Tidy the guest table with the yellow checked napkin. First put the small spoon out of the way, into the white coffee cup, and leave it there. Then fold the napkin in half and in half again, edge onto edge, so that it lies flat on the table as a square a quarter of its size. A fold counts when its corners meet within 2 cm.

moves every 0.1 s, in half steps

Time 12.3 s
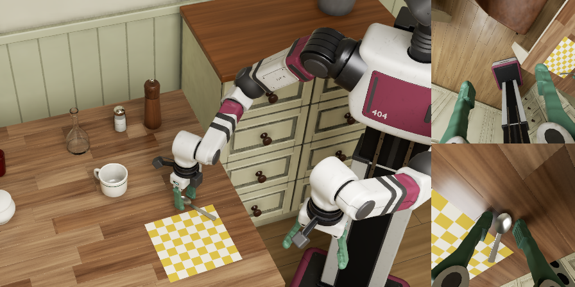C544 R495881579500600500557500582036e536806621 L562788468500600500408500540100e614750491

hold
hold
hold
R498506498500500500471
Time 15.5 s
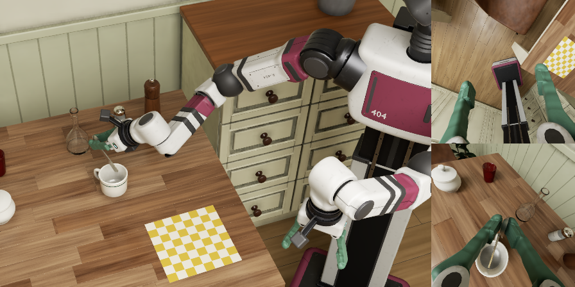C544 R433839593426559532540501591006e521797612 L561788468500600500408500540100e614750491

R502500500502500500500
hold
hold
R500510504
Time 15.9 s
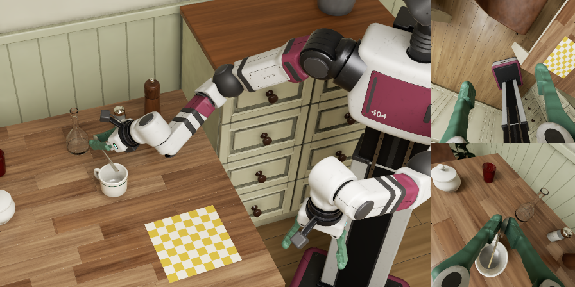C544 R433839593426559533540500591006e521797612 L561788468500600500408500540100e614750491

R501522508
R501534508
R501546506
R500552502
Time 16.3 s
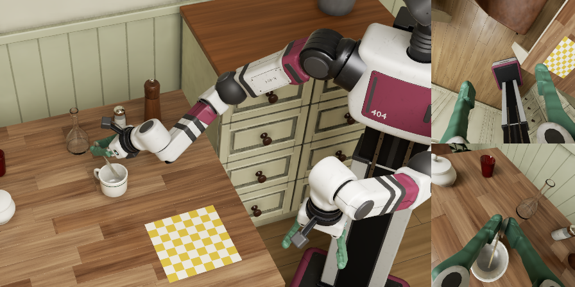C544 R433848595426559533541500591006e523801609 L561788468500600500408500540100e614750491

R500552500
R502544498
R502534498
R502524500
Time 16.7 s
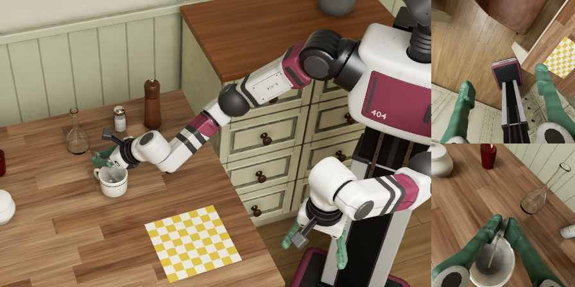C544 R433857594426559533541500591006e525806603 L561788468500600500408500540100e614750491

R502518500498500500519
R502510500
hold
hold
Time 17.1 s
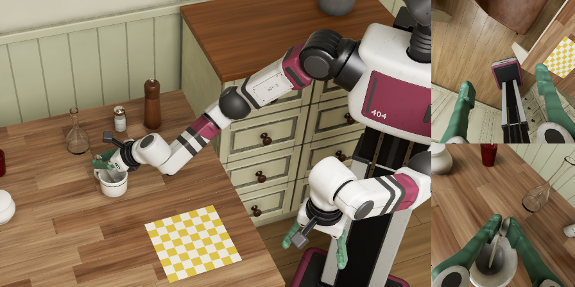C544 R433859594426559532541501591010e526807601 L561788468500600500408500540100e614750491

hold
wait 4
R500500500
hold
hold
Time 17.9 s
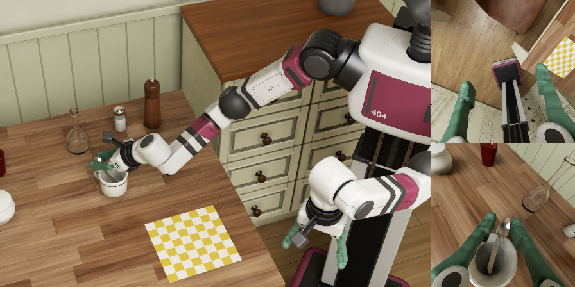C544 R433859594426559533541500591025e526807601 L561788468500600500408500540100e614750491

R504490498
R511480495
R521466492
R529452489
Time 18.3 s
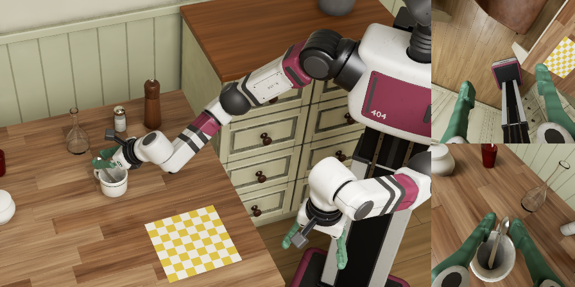C544 R436855593426559532541500591025e527806606 L561788468500600500408500540100e614750491

R531446487
R534450485498502500540
R536472477488508495540
R541494470477516488540
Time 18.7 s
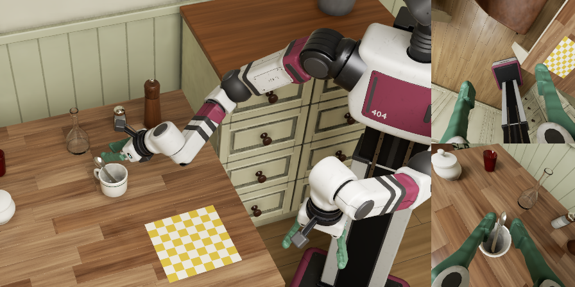C544 R444845589428562532543504590025e527802614 L561788469500600500408500540100e614750491

R548504460469522483540
R557510453466526481540
R567514444464528477540
R576518439464528473534
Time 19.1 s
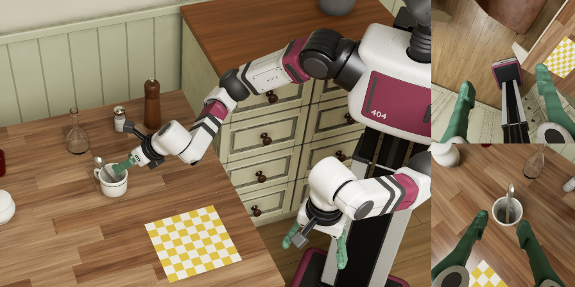C544 R456847579443578526560518578054e526802613 L561788468500600500408500540100e614750491

R580526435467528471500
R585532432469528469500
R587538430471526469500
R589544428473524467500
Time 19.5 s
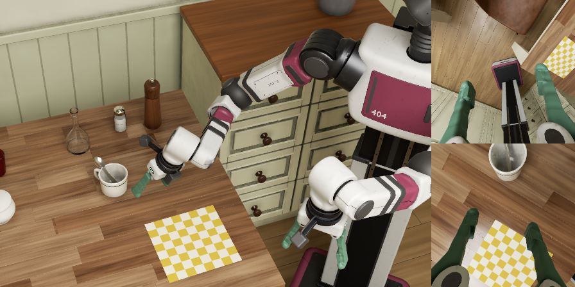C544 R474854565466593515578519560079e528806608 L561788468500600500408500540100e614750491

R587546434477522468500
R582544439483520470500
R573540447486516473500
R565534454488512477500
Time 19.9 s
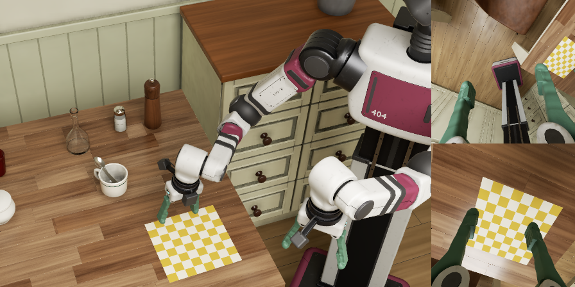C544 R492864551489599505589508545079e533813599 L561788468500600500408500540100e614750491

R552528463490510481500
R538520475493506485500
R521508488
R506502497
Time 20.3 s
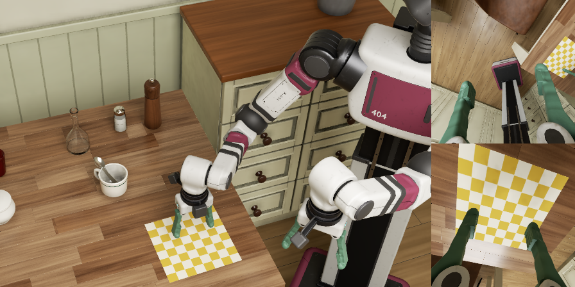C544 R501868545500600500591500540079e537816596 L561788468500600500408500540100e614750491

hold
hold
R498512500500502500500
R498526500
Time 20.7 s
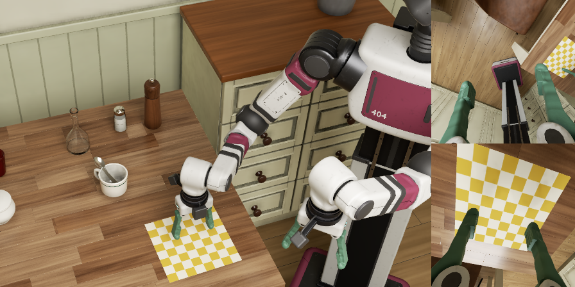C544 R501870545500600500592500540079e537816595 L561788468500600500408500540100e614750491

R500538500
R498546500500502500500
R498540500
R500528500
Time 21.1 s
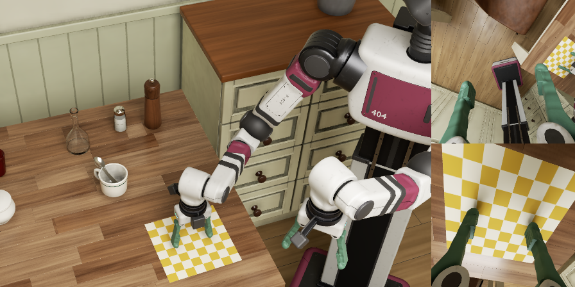C544 R501879545500600500592500539079e540818592 L561788468500600500408500540100e614750491

R500518500
R502512500
R503504506
R504504516
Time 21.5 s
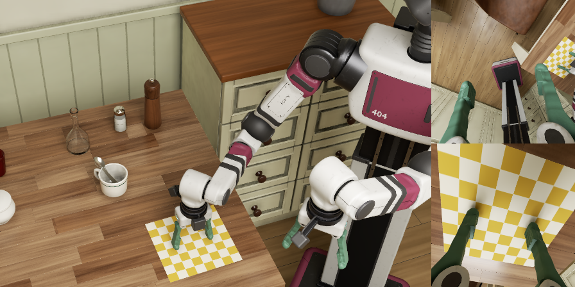C544 R501881546500600500592500539079e541818592 L562788468500600500408500540100e614750491

R507504531
R512504543
R515504552
R515504556500502500500
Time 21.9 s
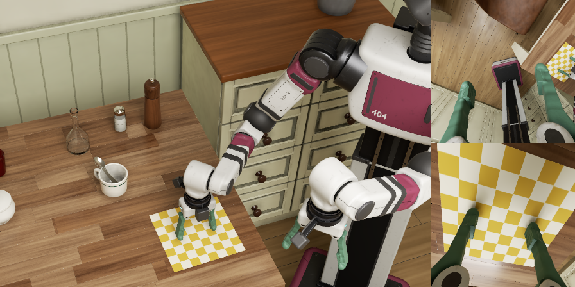C544 R504881555500600500592500539079e542818600 L561788468500600500408500540100e614750491

R515506556
R515506556
R515506556
R515506556
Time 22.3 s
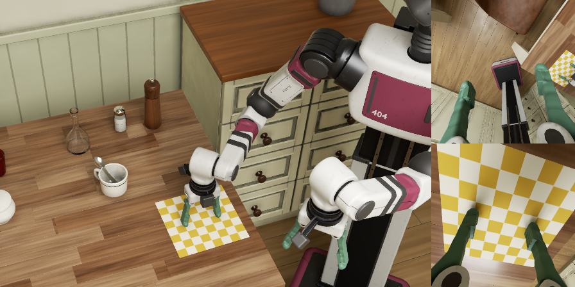C544 R507881566500600500592500538079e545815612 L561788468500600500408500540100e614750491

R517506556500502500500
R517506556
R515506556
R513506549
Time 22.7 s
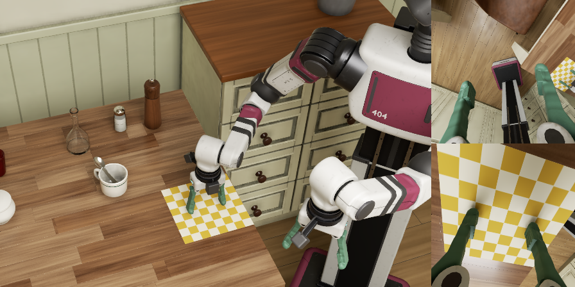C544 R510881577500600500593500537080e547811623 L562788468500600500408500540100e614750491

R509506537
R506504525
R503498514
R501490506
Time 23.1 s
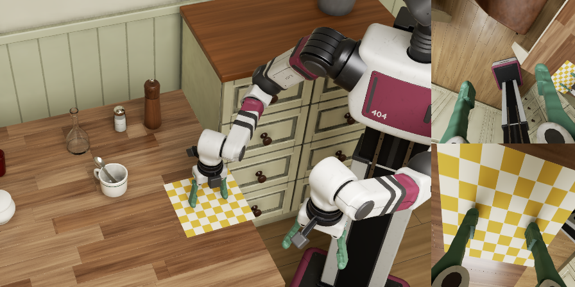C544 R511880582500600500593500537079e548809628 L561788468500600500408500540100e614750491

R500474502
R504464502500500502460
R525478508497500508460
R545496516492500517460
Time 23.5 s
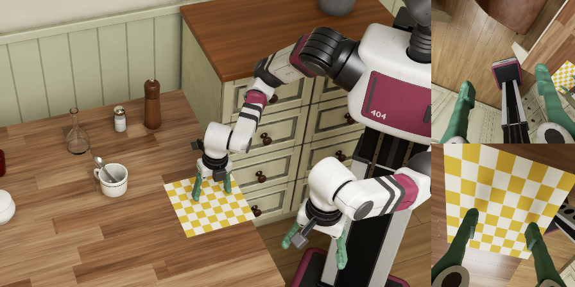C544 R514875583495600498593505537078e550806632 L561788468500600500408500540100e614750491

R562502524490500525500
R572502529487502529462
R570502529489502527500
R560500524492500525500
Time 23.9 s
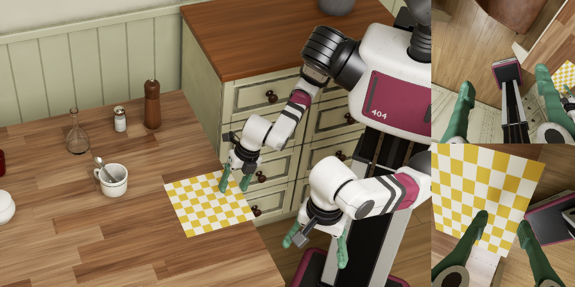C544 R529875589475596490590527535046e582808636 L562788469500600500408500540100e614750491

R541502516494500518500
R523502508495500510500
R510502505
hold
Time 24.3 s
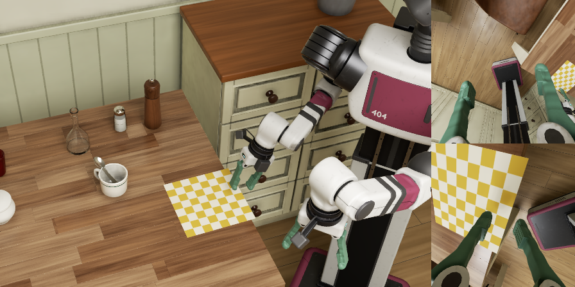C544 R534875591468594487588534534038e597805634 L561788468500600500408500540100e614750491

R500502500500500500500
hold
hold
R500510498
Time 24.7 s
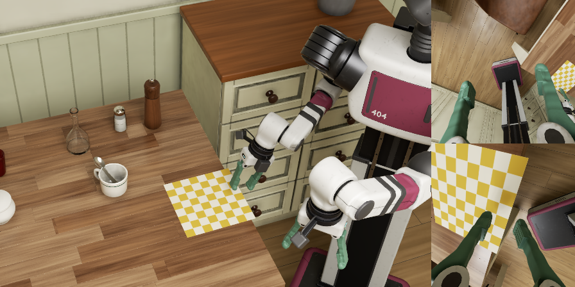C544 R534876590468594487587534534038e597806634 L561788468500600500408500540100e614750491

R500522498
R500526498
R500526498
R502522498
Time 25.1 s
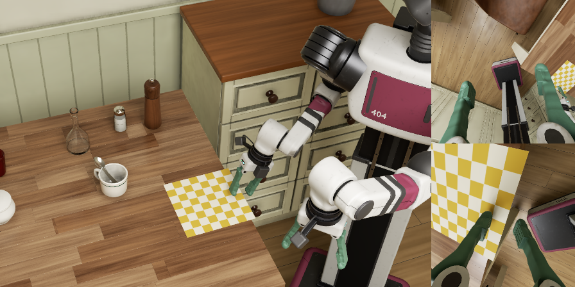C544 R534882590468594487587534534038e596807632 L561788468500600500408500540100e614750491

R502514500
R500506500
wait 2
R500502500500500498490
hold
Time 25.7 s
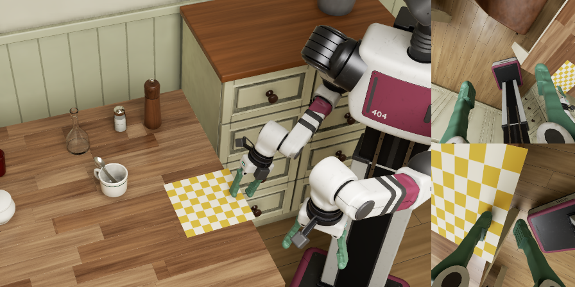C544 R534883590468594487587535534038e596808631 L561788468500600500408500540100e614750491

hold
hold
hold
hold
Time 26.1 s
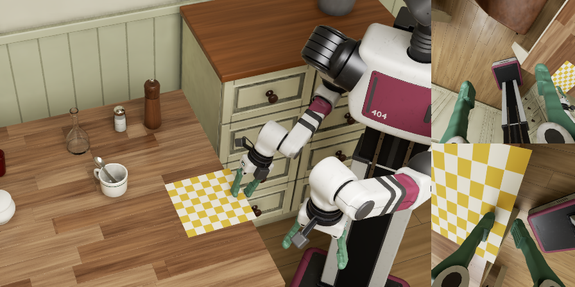C544 R534882590468594487587535534029e596808631 L561788468500600500408500540100e614750491

R502506502502500498491
R498504500500500500500
R496504500500500502490
R494504499
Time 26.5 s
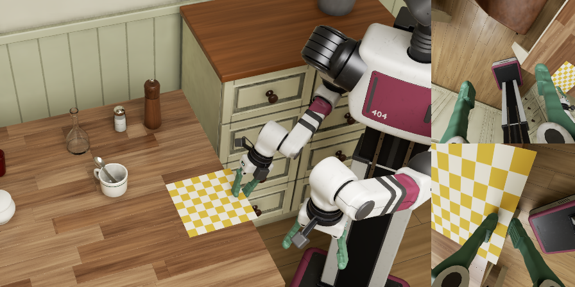C544 R533882589466593486586537535017e596808631 L561788468500600500408500540100e614750491

R494504499500502498496
R494504499500502496500
R494504499503500492500
R494502499505500484500
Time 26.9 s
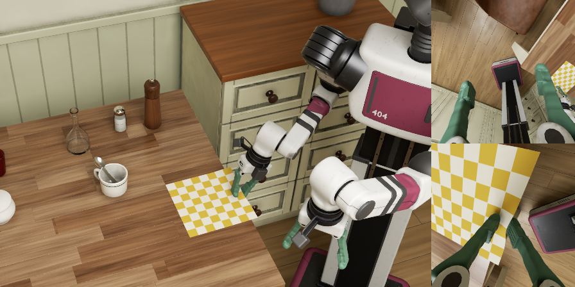C544 R532882589468594487587534534013e594808632 L562788468500600500408500540100e614750491

R496502500508500477494
R496500500511500473494
R500500502513500471495
R500500500513500471500
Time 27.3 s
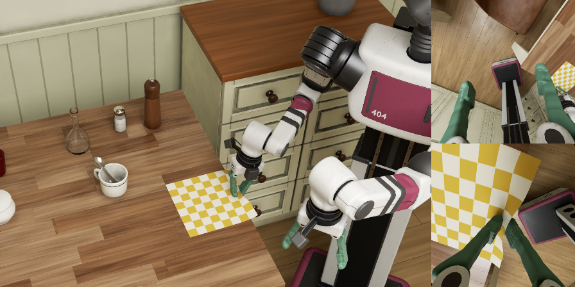C544 R532881589486599494592515536004e581810634 L561788468500600500408500540100e614750491

R496500500511500473500
R494502499508500481500
R496502500
R498502500500500496500
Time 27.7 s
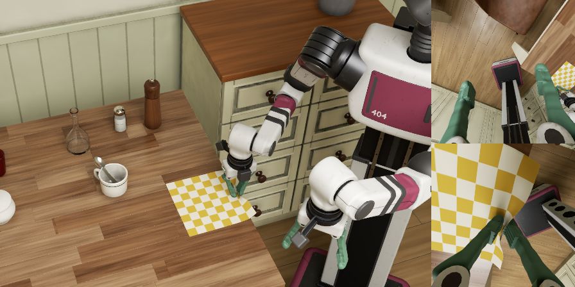C544 R531881589499600500593501537002e570810634 L561788468500600500408500540100e614750491

R498500500
R492488497500500500500
R486468495500500504500
R473442489497500508500
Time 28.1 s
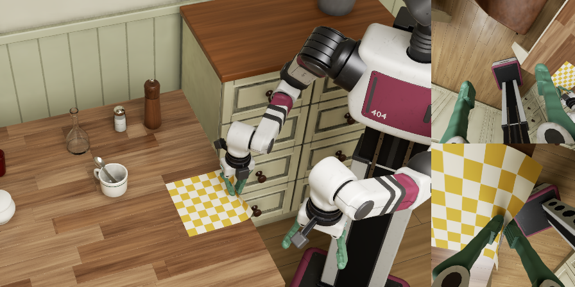C544 R529878588499600499593501536001e568809635 L561788468500600500408500540100e614750491

R457426482495500510500
R434442474495500512500
R413472466495500512500
R405506461500498502500
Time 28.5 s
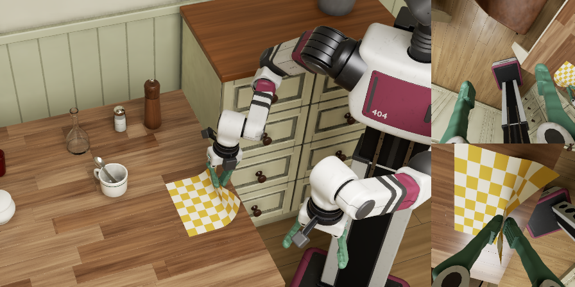C544 R515866583490599496593511536001e550801638 L561788469500600500408500540100e614750491

R409530463505498490500
R415542466505500486500
R427544469503500488500
R454540480503500494500
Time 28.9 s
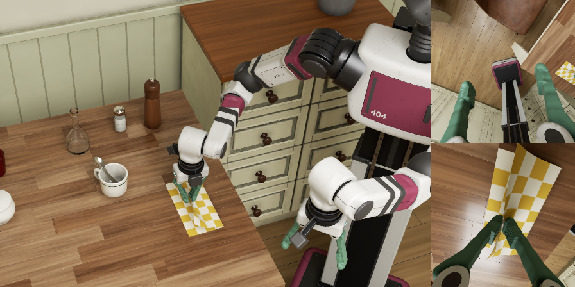C544 R496875575500600499593501537001e535804622 L561788468500600500408500540100e614750491

R481534492
R496520500
hold
R500500500500500500500
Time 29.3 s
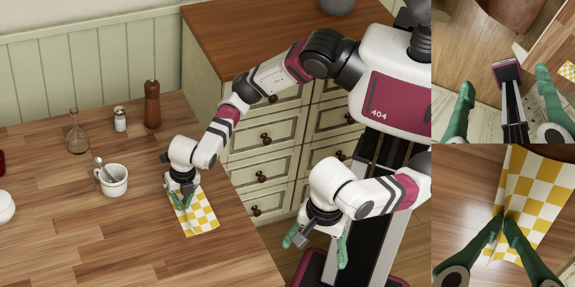C544 R493879574500600500593500537001e534807617 L561788468500600500408500540100e614750491

R500502500
hold
hold
hold
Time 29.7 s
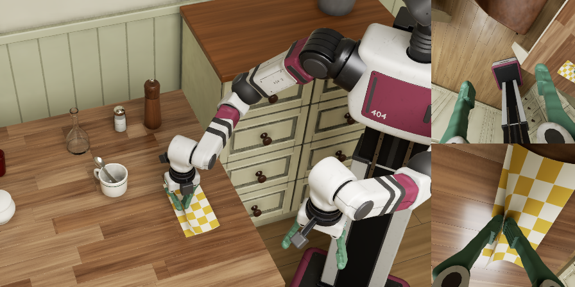C544 R493880574500600500593500537001e534807617 L561788468500600500408500540100e614750491

hold
hold
hold
hold
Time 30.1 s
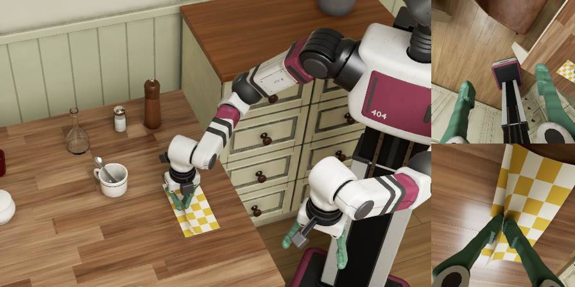C544 R493879574500600500593500537001e534807617 L561788468500600500408500540100e614750491

hold
hold
hold
hold
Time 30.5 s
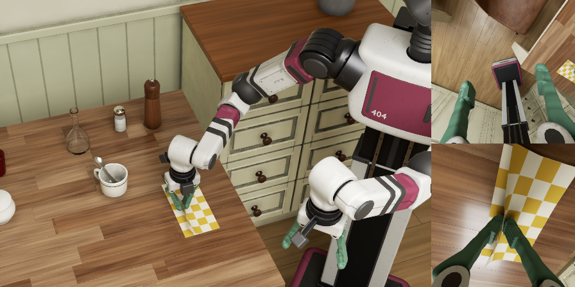C544 R493880574500600500593500537001e534807617 L561788468500600500408500540100e614750491

hold
hold
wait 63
R498502500
R498504498500500500523
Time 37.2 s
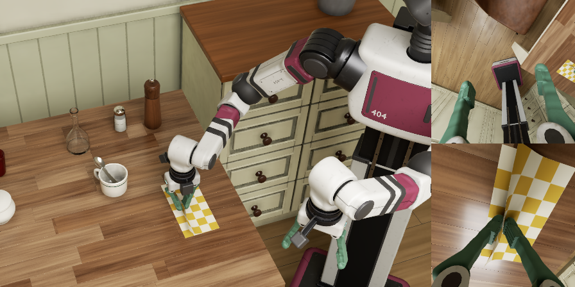C544 R493880574500600500593500537001e534807616 L561788468500600500408500540100e614750491

R498504498
hold
hold
R500498500
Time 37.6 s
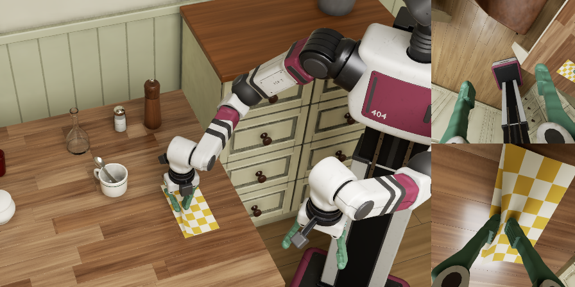C544 R492880573500600500593500537012e534808616 L561788468500600500408500540100e614750491

hold
hold
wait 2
R498498500
R494498497
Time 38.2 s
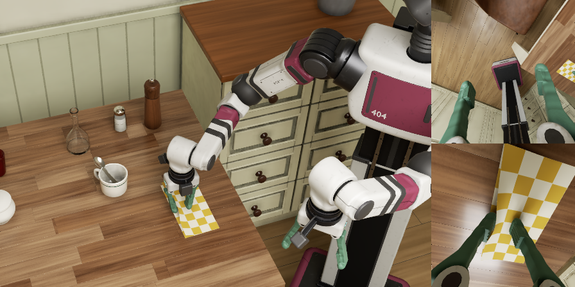C544 R492880573500600500593500537025e534807616 L561788468500600500408500540100e614750491

R488496495
R486494495
R492488497
R496476500500498500530
